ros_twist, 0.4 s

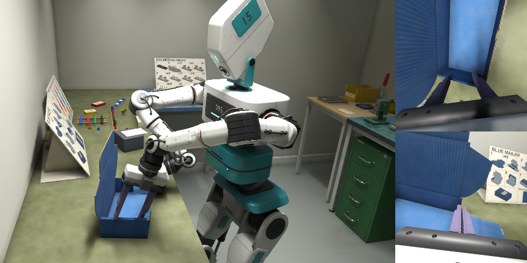R 457 -138 876, 89 -31 -33, -32 -95 2, 2. L 529 115 894, 36 -4 -93, -91 19 -36, 69. Base. Camera 820 1014 1564, -47 -80 -36, -87 48 6

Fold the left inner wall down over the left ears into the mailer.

right_twist: {linear: {x: 0.000, y: 0.000, z: 0.000}, angular: {x: 0.00, y: 0.00, z: 0.00}}
right_gripper: {position: 0.000}
left_twist: {linear: {x: -0.006, y: -0.001, z: 0.005}, angular: {x: 0.02, y: 0.36, z: 0.01}}
left_gripper: {position: 0.067}
cmd_vel: {linear: {x: 0.000, y: 0.000}, angular: {z: 0.000}}
